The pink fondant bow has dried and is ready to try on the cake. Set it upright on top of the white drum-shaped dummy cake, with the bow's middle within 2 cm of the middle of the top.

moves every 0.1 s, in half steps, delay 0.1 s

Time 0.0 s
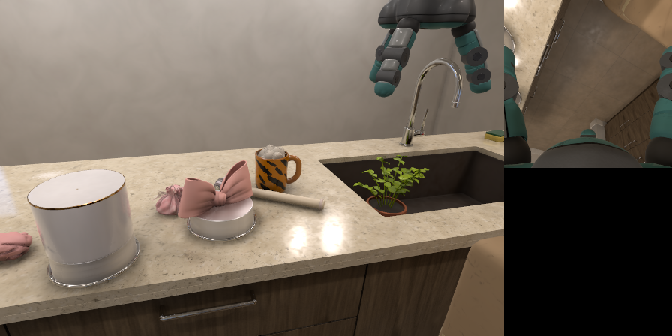C523 R551510357500600500522500403133t500420620i570540620m430540620e631428290

hold
R490506510500498500500
R473518523502494500500
R452532541504492501500
R437542554504490501500
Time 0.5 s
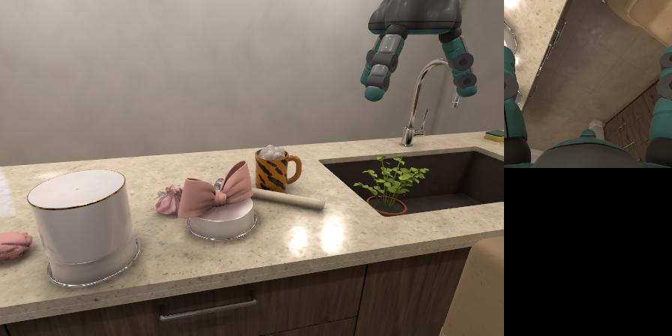C523 R546513362500600501526501403133t500420620i570540620m430540620e625427295

R429548562504488501500
R426550566504486501500
R426550566505486503500
R427548564505486503500
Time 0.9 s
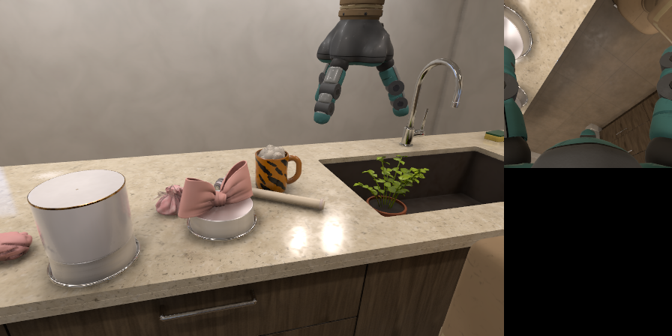C523 R530524375499600504535504406133t500420620i570540620m430540620e606427311

R427548564505486503500
R427550564505486503500
R427550564505486503500
R427548564505486503500
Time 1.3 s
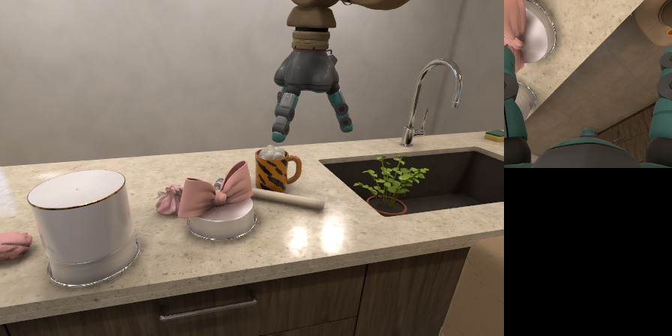C523 R515535389497600507544508411133t500420620i570540620m430540620e589433325

R427548564505486503500
R427550564505486503500
R427548562505486503500
R432546561503488503500
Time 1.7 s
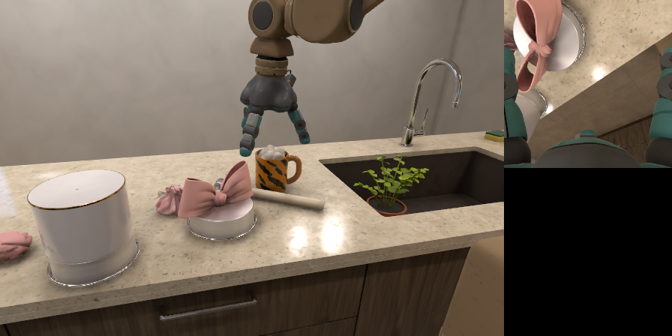C523 R499545403494599510553511416133t500420620i570540620m430540620e575444337

R441540553503490503500
R452532543503492503500
R470518526503494503500
hold
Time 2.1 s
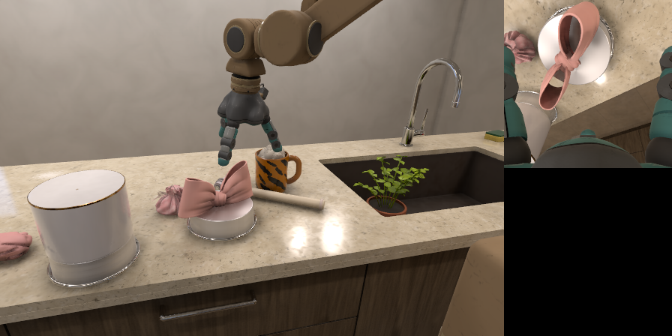C523 R489553412492599511558513420133t500420620i570540620m430540620e566453344

R500500500
hold
hold
R495510497t500504500i497498500m503498500
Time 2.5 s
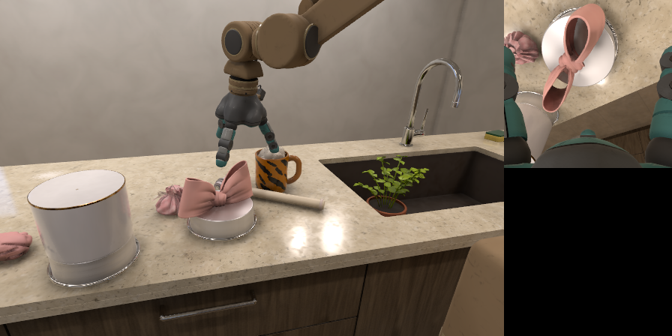C523 R489553412492599512558514420133t500420620i570540620m430540620e566453344

R485528493t500507500i494496500m506496500
R474548486498500500500t500510500i491495500m509495500
R465566482t500511499i491495499m509495499
R463578482t500511499i491495499m509495499
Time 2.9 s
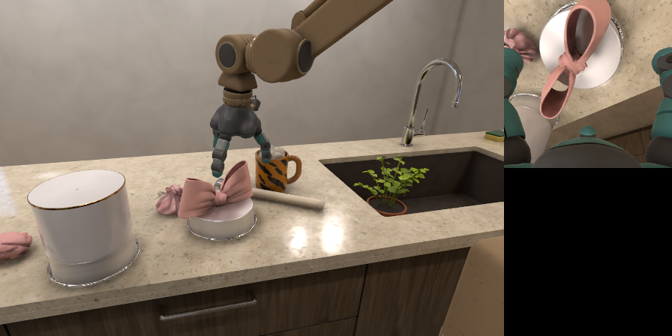C523 R484562409492599511559513420119t500430620i560535620m440535620e561459346

R466582487t500503501i496498501m504498501
R473578492t500511501i486492501m514492501
R484570499t500502500i499499500m501499500
R493554503t500503500i496498500m504498500
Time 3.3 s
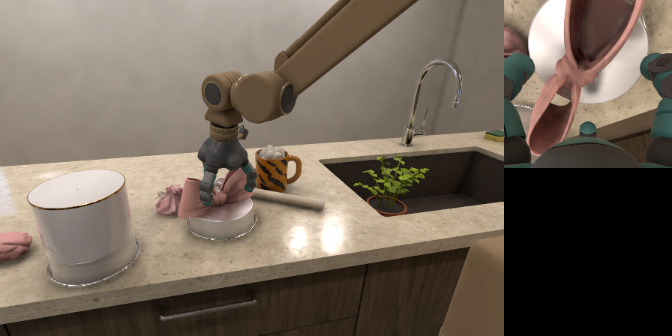C523 R478579408492599511559513420098t500440620i551529621m449529621e553470349

R497540503t500510499i487493498m513493498
R500524502t500498499i503501499m497501499
hold
hold
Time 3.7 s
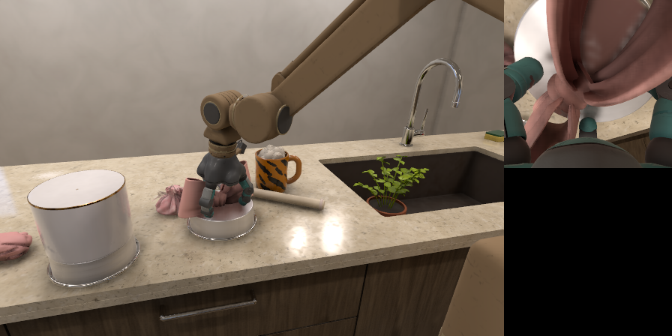C523 R478585408492599511558513420095t500440620i549528620m451528620e552474350

Rt500497500i507504499m493504499
Rt500501500i502501499m498501499
Rt500505500i496498500m503498500
Rt500509500i492495500m508495500
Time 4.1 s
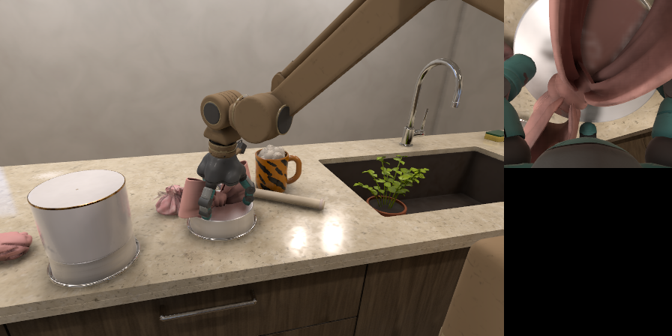C523 R478585408492599511558513420103t500439619i553531619m446531619e552474350

Rt500511500i490494500m510494500
Rt500511500i489494500m511494500
Rt500511500i489494500m511494500
Rt500512500i490494500m510494500
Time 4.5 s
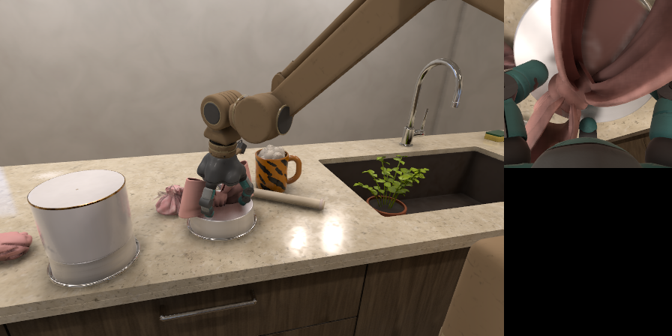C523 R478585408492599511558513420077t500451619i542524619m457525619e552474350

Rt500512500i490494500m510494500
Rt500498500i490494500m510494500
Ri490494500m510494500
Rt500502500i498499500m503498500
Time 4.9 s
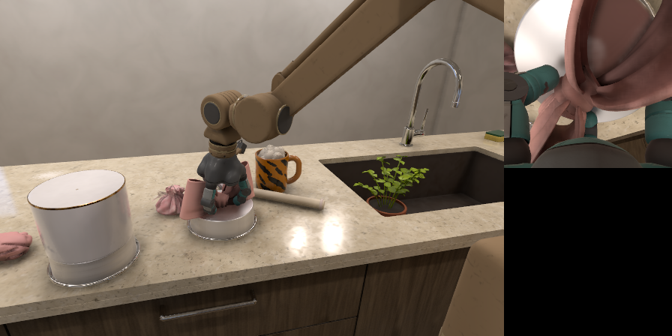C523 R478585408492599511558513420058t500455620i532518620m468519620e552474350

Rt500509498i499499498m502499498
Rt500512498i497498497m503498497
hold
hold
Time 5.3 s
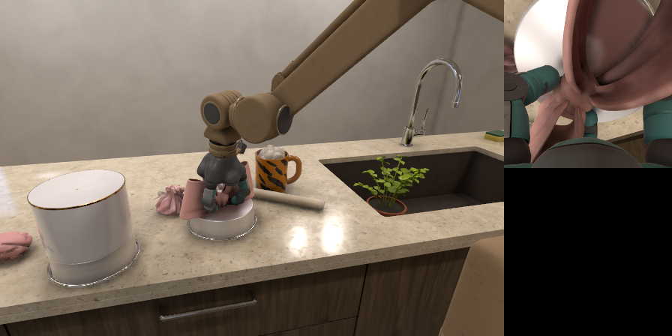C523 R478585408492599511558513420053t500460620i530518618m470517618e552474350

hold
R500482500
R500460500
R502434500
R500414498
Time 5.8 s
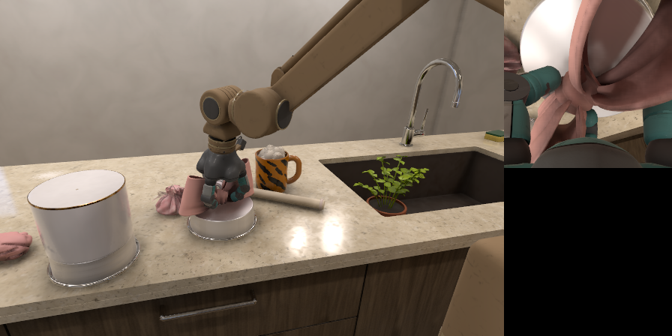C523 R477579408492599511558513420051t500461620i530517618m470517618e554469349

R495400495500496500500
R486396491502492500500
R469402481503488503500
R453410469503484503500
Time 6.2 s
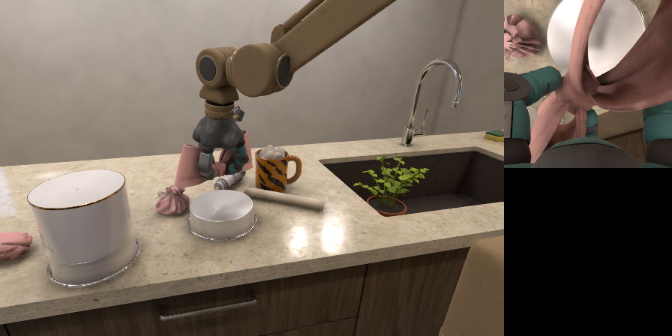C523 R475559407492599511561514422051t500461620i530517618m470517618e558460344

R433430459503482503500
R420450452503482505500
R411474446503482505500
R408490443503482505500
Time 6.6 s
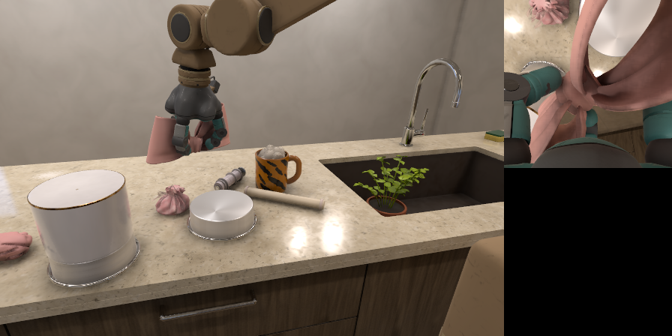C523 R461545398488599512570517431051t500461620i530517618m470517618e554460338

R406500443503482505500
R408506443503482505500
R408508443503482505500
R409508446503484505500
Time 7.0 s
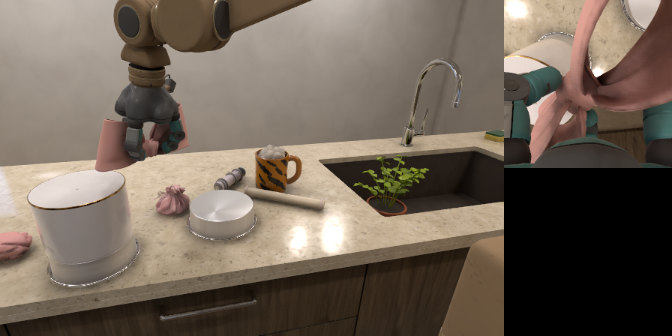C523 R441546386484598512578520441051t500461620i530517618m470517618e545471335

R413508448503490505500
R422508452502496502500
R439506462
R457504472
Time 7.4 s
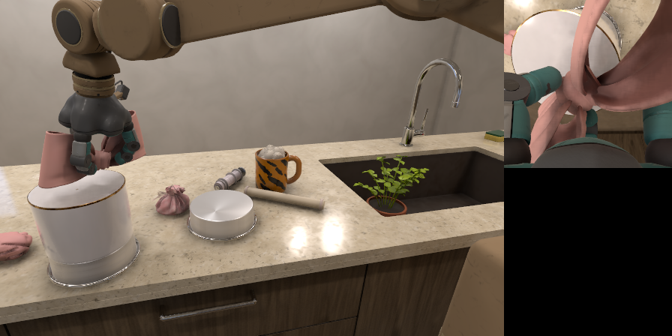C523 R424547376482598512582522447051t500461620i530517618m471517618e535488331

R477500485
hold
hold
hold
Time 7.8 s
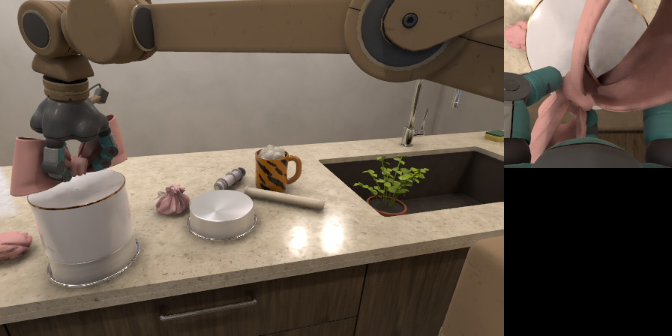C523 R419548373481597512582522447051t500461620i530517618m471517618e533494331

hold
R502512500498500500500
R504526499498500498500
R504530499498500498500
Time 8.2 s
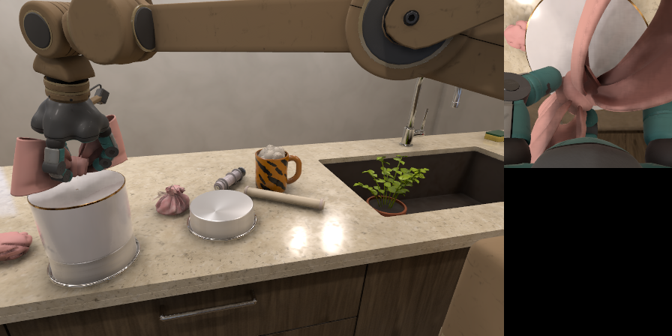C523 R419550373482598512582522446051t500461620i530517618m471517618e532495331

R502524498498500498500
R502518500
R502512500
R502506500
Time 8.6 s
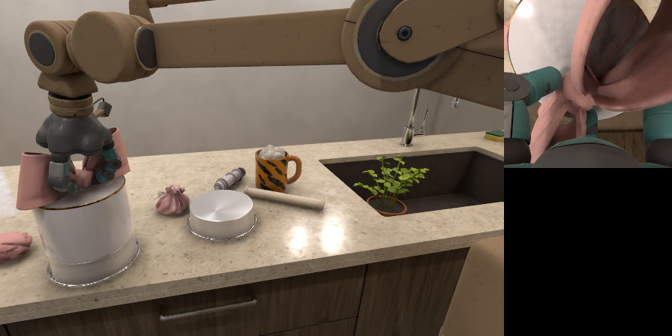C523 R420555373483598511582520446051t500461620i530517618m471517618e532497331

hold
hold
R502502500t500505499i497499500m502500500
Rt500502500i499500500m501500500
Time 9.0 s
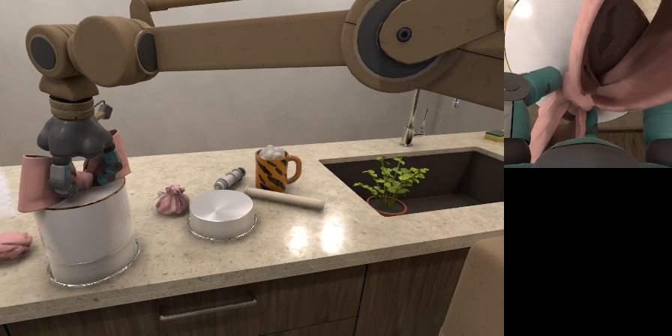C523 R420555373483598511582520446051t500461620i530517618m471517618e532497331

Rt500499500i501500500m499500500
R500502500
Rt500500499i502501500m498501500
Rt500500499i502501500
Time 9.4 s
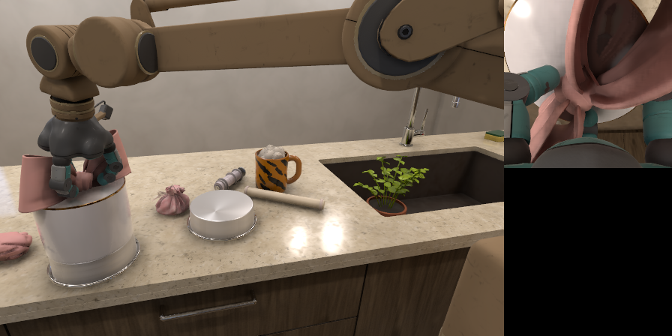C523 R420556373483598511582520446052t500459620i530517618m471517617e532497331

Rt500498499i504502500m496502500
Rt500494500i509505501m491505501
Rt500489500i512507502m486508502
Rt500489500i513507501m486508501
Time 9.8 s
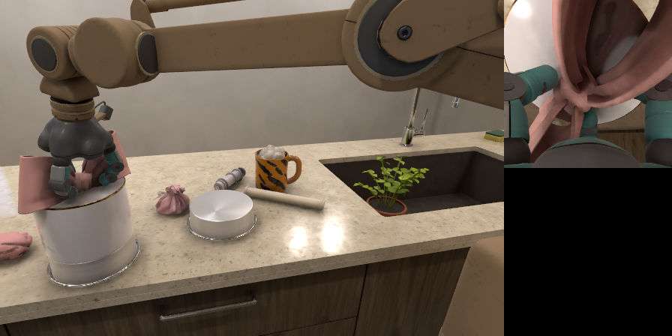C523 R420556373483598511582520446062t500455619i535520618m466520618e532497331

Rt500489500i513507501m487507501
Rt500489500i514508500m488507500
Rt500489500i517510500m485508500
Rt500488500i519511498m483510499
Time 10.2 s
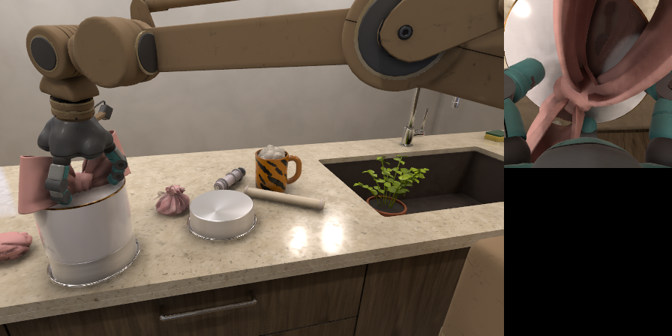C523 R420555373483598511582520446092t500442620i547527619m452528619e532497331

Ri519511497m483510498
Ri515509497m489506499
Ri505503499m499500500
Ri496498501m504497501
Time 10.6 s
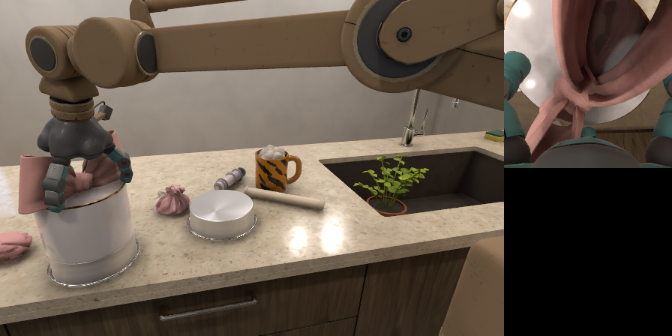C523 R420556373483598511582520446125t500432620i566538618m435537619e532497331

Ri493496502m505497501
hold
Ri496498501
Rm501499500
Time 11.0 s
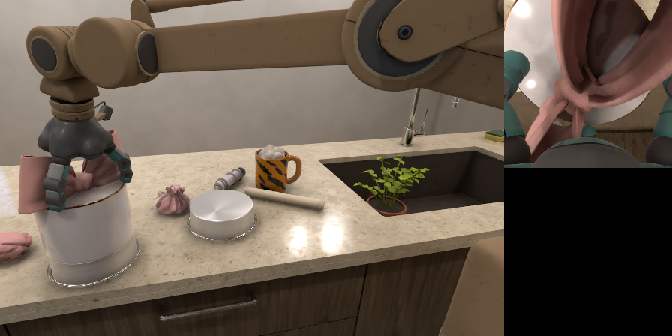C523 R420556373483598511582520446117t500432620i560535619m440535619e532497331

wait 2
R500498500
R502488498
R505476497
R509458496
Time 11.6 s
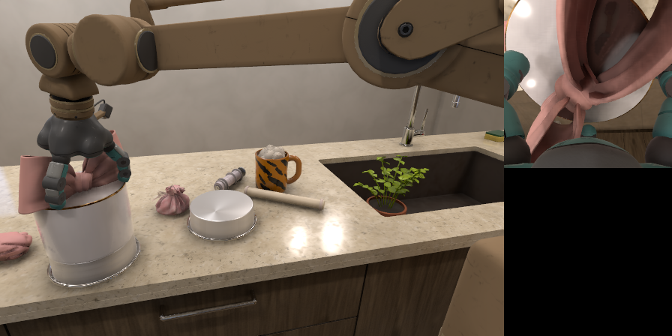C523 R420553373483598511582520446116t500432620i559534619m441534619e532495331

R511442494
R514424493
R518410492
R526400502
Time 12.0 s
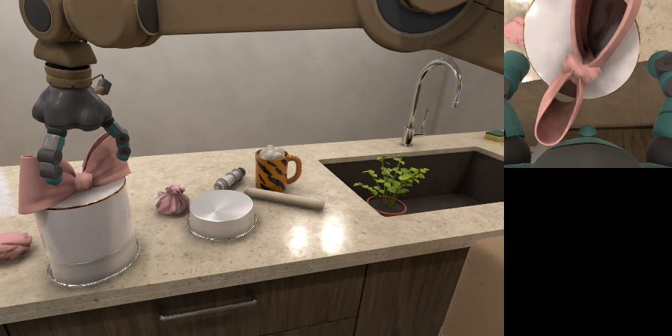C523 R423538371483598511582520446116t500432620i559534619m441534619e535485330

R536398514500502500500
R543404528500506500500
R544414534500508500500
R538432533500508500500
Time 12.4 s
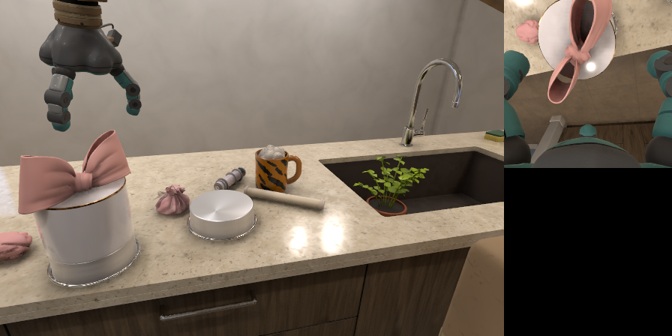C523 R431518376483598512580520444116t500432620i559534619m441534619e542473331

R529450527500506500500
R515472514500504500500
hold
hold
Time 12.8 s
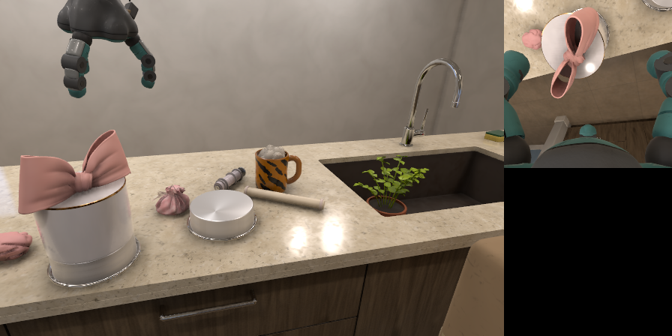C523 R435511379484598512578520441116t500432620i559534619m441534619e544470332

R500500500
hold
hold
hold
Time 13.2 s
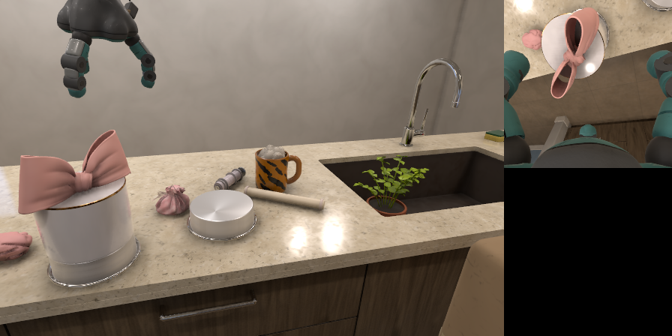C523 R435512379484598512578520441116t500432620i559534619m441534619e544470332

hold
hold
hold
hold
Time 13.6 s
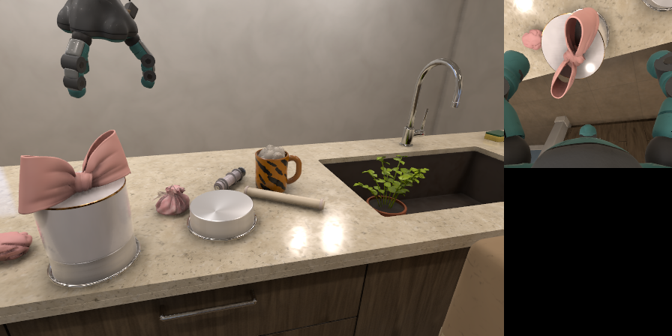C523 R435512379484598512578520441116t500432620i559534619m441534619e544470332

done
